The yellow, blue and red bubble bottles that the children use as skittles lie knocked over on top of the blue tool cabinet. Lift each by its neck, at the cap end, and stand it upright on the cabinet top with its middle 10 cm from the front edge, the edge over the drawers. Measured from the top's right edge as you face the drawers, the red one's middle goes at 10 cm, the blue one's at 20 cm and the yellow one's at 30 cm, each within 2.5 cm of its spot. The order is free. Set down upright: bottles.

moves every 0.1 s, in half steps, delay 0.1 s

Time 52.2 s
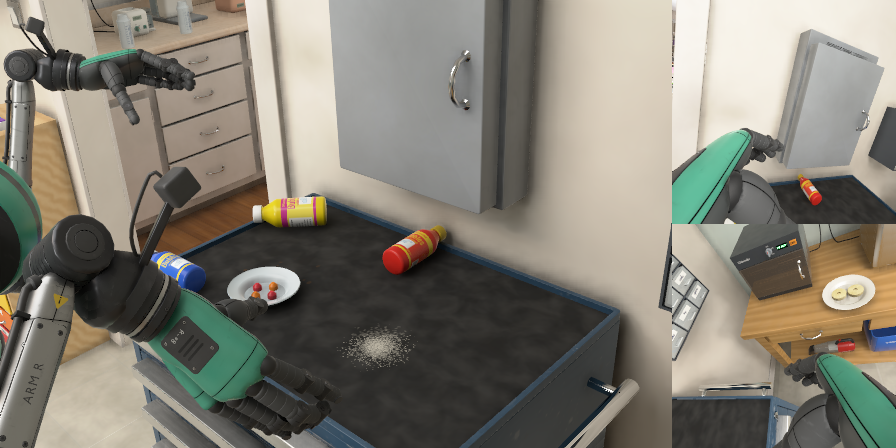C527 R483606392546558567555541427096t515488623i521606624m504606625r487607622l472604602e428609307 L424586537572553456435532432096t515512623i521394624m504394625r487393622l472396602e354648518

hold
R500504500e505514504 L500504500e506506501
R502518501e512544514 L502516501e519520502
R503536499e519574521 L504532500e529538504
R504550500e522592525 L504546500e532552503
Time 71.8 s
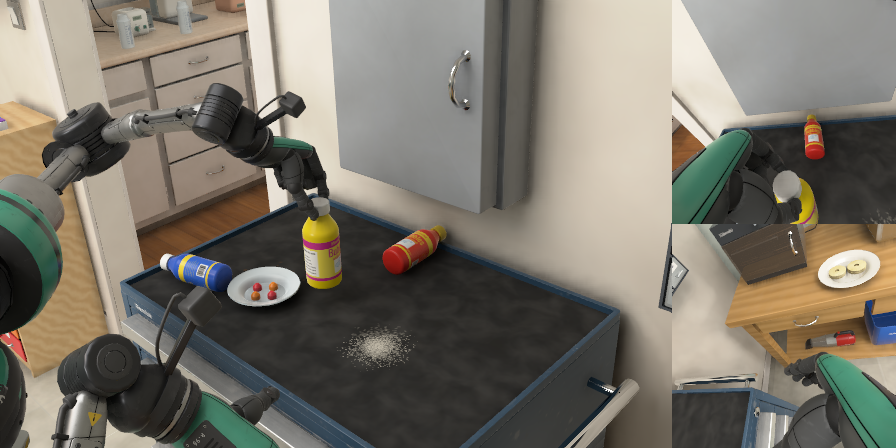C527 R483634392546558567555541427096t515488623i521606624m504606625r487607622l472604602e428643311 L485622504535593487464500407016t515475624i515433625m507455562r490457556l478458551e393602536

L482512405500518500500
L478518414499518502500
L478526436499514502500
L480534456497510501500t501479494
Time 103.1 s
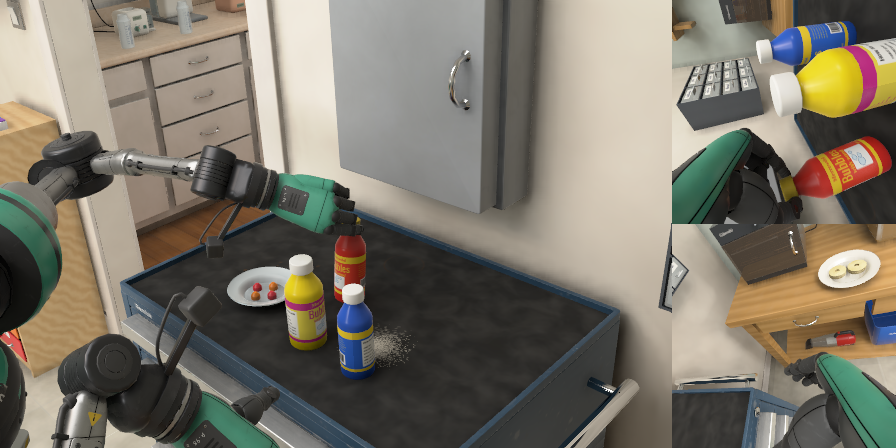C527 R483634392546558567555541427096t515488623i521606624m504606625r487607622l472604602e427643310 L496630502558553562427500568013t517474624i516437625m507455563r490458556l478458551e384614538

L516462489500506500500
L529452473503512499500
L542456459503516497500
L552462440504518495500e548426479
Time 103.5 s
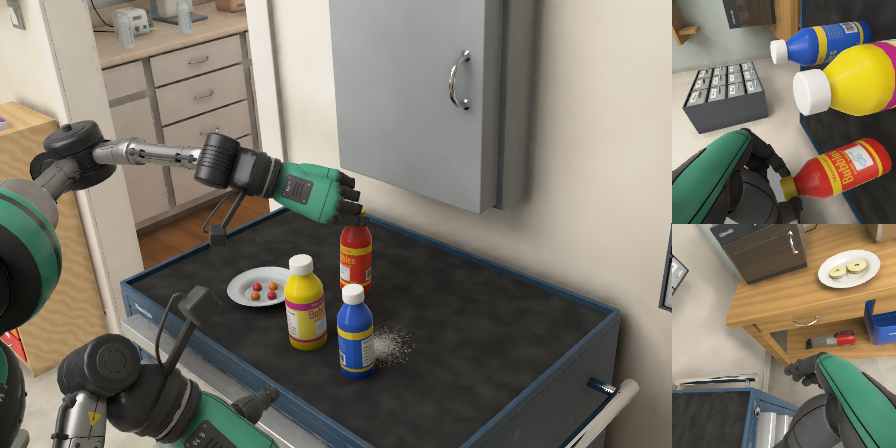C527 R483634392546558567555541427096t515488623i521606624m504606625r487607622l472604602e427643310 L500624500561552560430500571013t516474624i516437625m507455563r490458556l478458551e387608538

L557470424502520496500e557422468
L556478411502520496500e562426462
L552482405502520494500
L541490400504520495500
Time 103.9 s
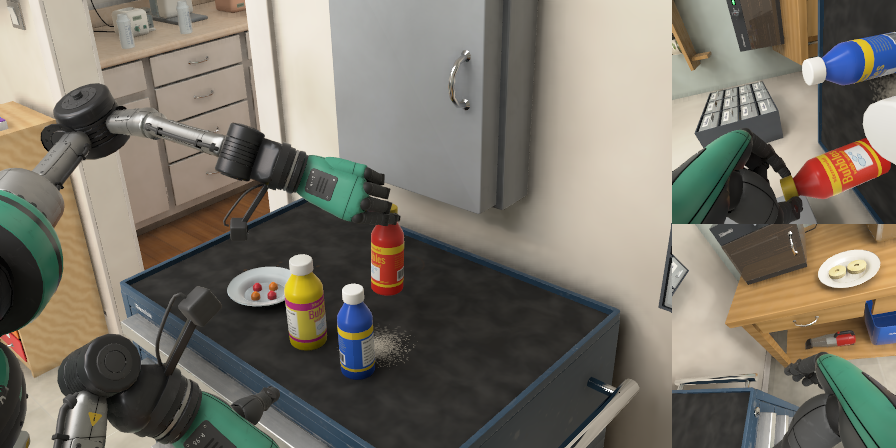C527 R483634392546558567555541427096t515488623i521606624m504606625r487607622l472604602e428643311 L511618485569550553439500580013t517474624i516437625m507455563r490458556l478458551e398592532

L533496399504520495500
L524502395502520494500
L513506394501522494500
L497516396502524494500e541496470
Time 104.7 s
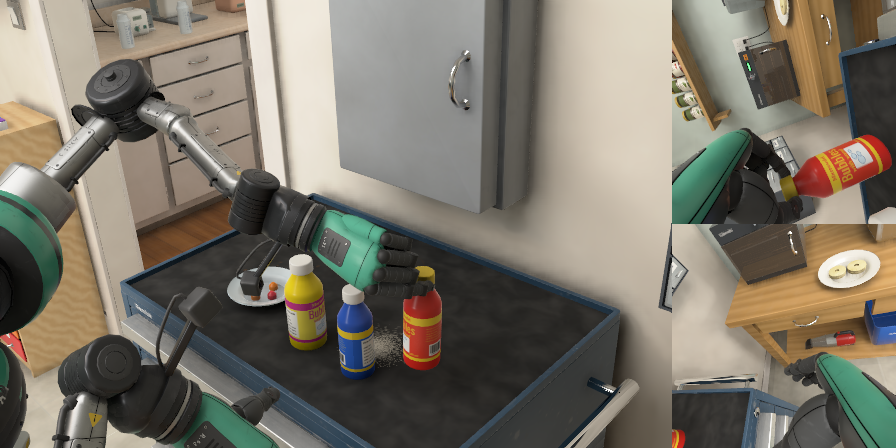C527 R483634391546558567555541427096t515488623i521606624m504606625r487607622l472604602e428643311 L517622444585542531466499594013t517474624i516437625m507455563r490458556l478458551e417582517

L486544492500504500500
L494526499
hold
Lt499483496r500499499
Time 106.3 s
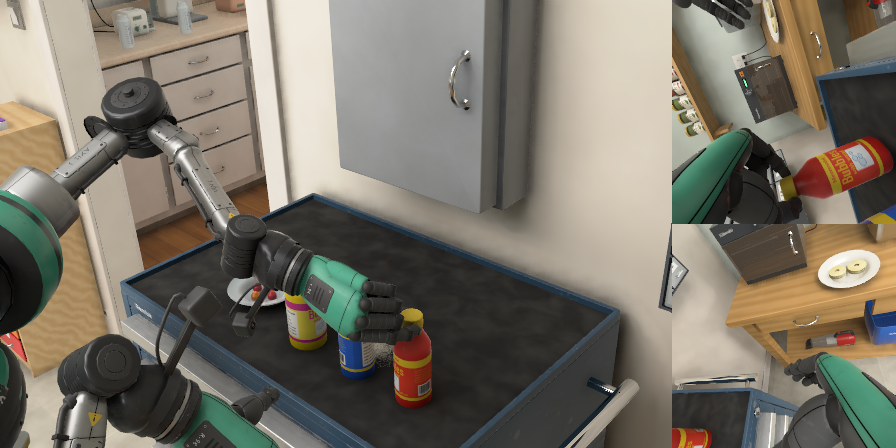C527 R483634391546558567555541427096t515488623i521606624m504606625r487607622l472604602e428643311 L513633441588539528470499596013t516474624i516437625m507455563r490457556l478458551e420589519

L498498499
Lt502483495
hold
hold
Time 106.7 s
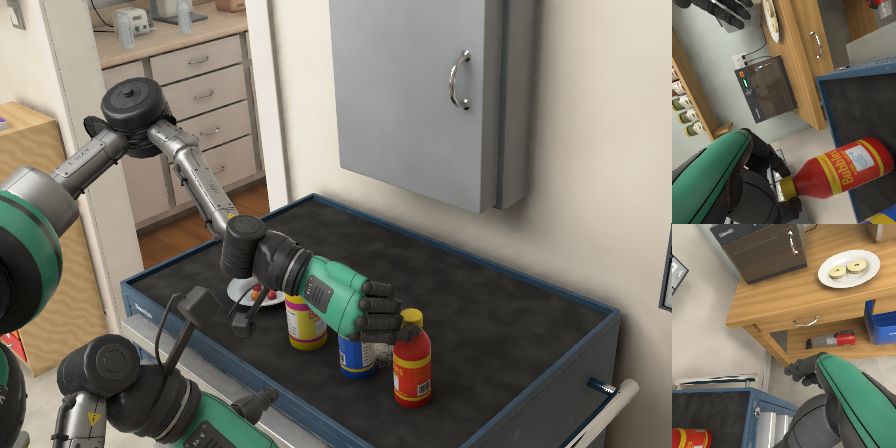C527 R483634392546558567555541427096t515488623i521606624m504606625r487607622l472604602e428643311 L513633441588539528470499596013t515474624i516437625m507455563r490457556l478458551e420589519

hold
hold
Lt502484495i502515495
L500500500t501492498i501507498
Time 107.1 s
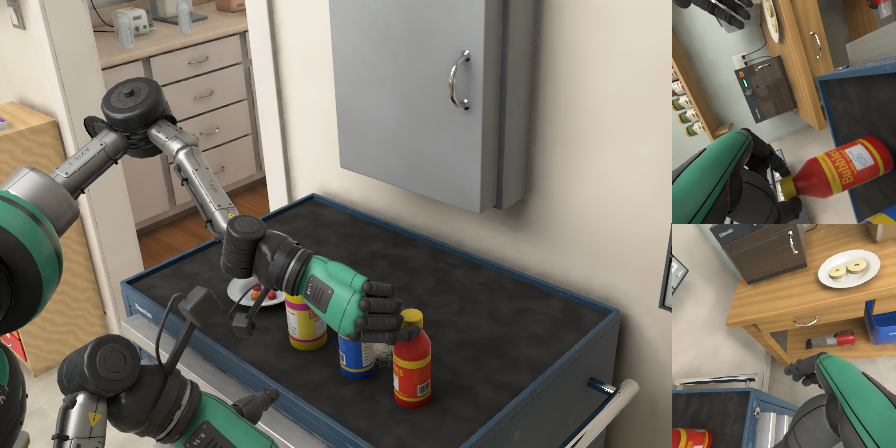C527 R483634392546558567555541427096t515488623i521606624m504606625r487607622l472604602e428643311 L513633441588539528470499596013t516474624i516437625m507455563r490457556l478458551e420589519

Lt499500500i500499500
Lt500501500
Lt500502500i500499500
Lt500502500i500498500
Lt500503500i500497500
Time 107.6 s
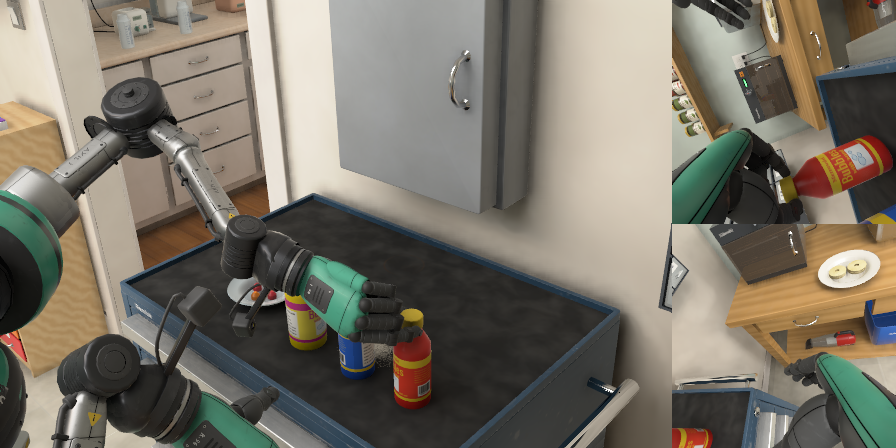C527 R483634392546558567555541427096t515488623i521606624m504606625r487607622l472604602e428643311 L513633441588539528470499596016t516476624i516435625m507455563r490457556l478458551e420589519

Lt500508500i500490500m500501505r500501502l500501501
Lt499508500i499490500m500501506r500502506l501502505
Li499492500m499500506r500501504l500501504
Lt499501500m499500506r500501507l501501506
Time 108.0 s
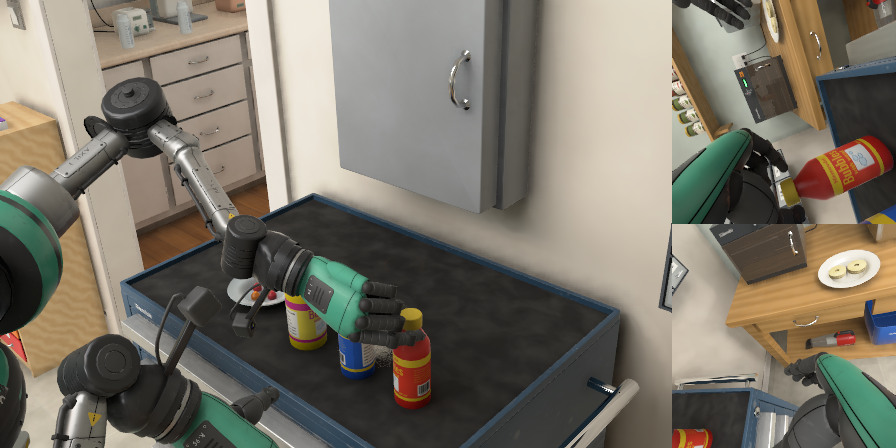C527 R483634391546558567555541427096t515488623i521606624m504606625r487607622l472604602e428643311 L513633441588539528470499596028t515484624i515425626m507456568r490459559l478460554e420589519

Lt500499500m500500505
Lm500500504r500501505l501501504
Lr500500502l500500502
hold
hold
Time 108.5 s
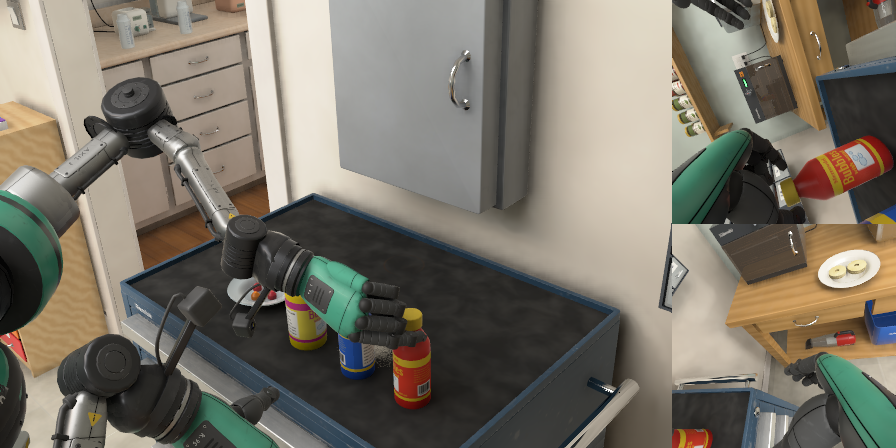C527 R483634391546558567555541427096t515488623i521606624m504606625r487607622l472604602e428643311 L513633441588539528470499596029t515484624i515423626m506456574r490460565l479461559e420589519

L499472502
L498444504500498500500
L492420518500488500500
L485416535500476500500
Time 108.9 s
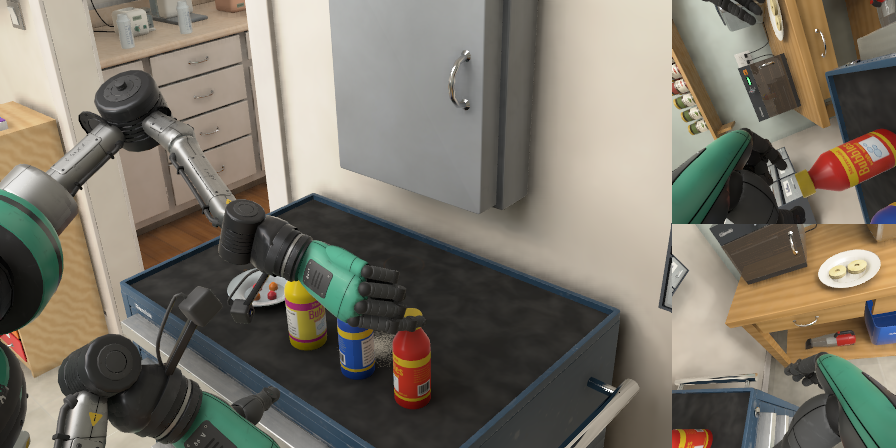C527 R483634392546558567555541427096t515488623i521606624m504606625r487607622l472604602e428643311 L513628441588539528470499595029t515484624i515423626m506456574r490460566l478461559e418586519

L475422557500472500500
L469434572500472500500
L468446580499476502500e446506534
L469456578499480502500e450518535
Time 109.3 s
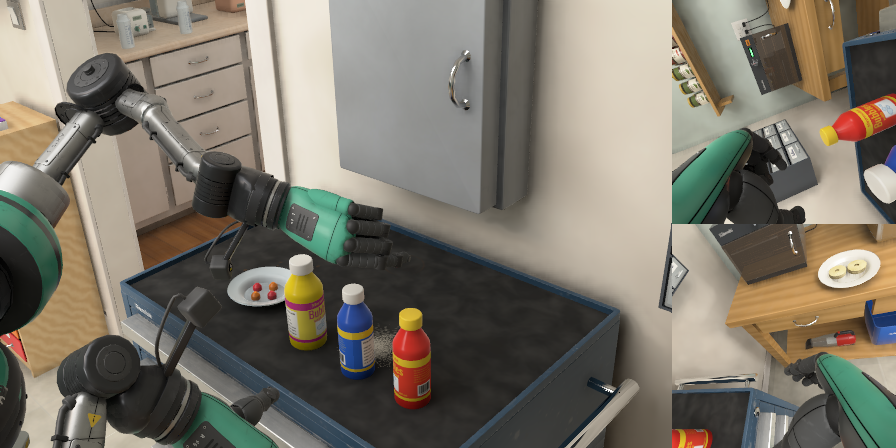C527 R483634391546558567555541427096t515488623i521606624m504606625r487607622l472604602e428643311 L509613452582539542454499589029t515484624i515423626m506456574r490460566l478461559e409580521

L474468565500484500500
L481478549502488501500
L491488527
hold
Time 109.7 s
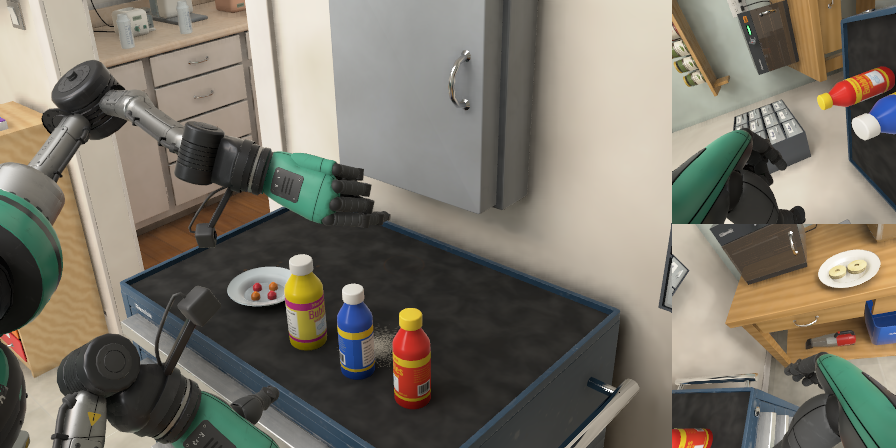C527 R483634392546558567555541427096t515488623i521606624m504606625r487607622l472604602e428643311 L503606466576539551445499583029t515484624i515423626m506456574r490460566l478461559e400583527

L499500502
hold
hold
hold
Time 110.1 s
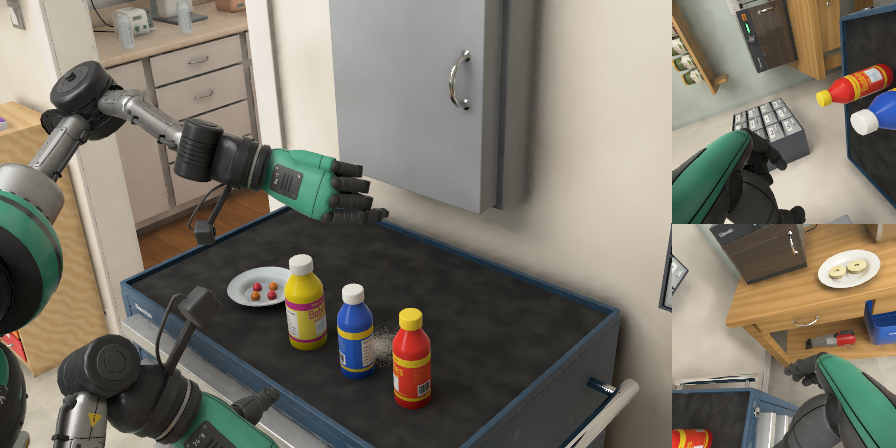C527 R483634391546558567555541427096t515488623i521606624m504606625r487607622l472604602e428643311 L503605467576540552444498583029t515484624i515423626m506456574r490460566l478461559e400584528

hold
hold
hold
hold
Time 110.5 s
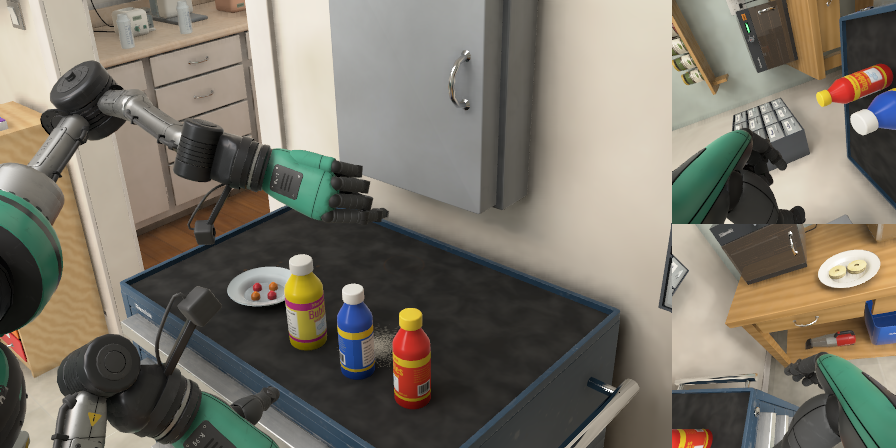C527 R483634391546558567555541427096t515488623i521606624m504606625r487607622l472604602e428643311 L503605467576540552444498583029t515484624i515423626m506456574r490460566l478461559e400584528

done
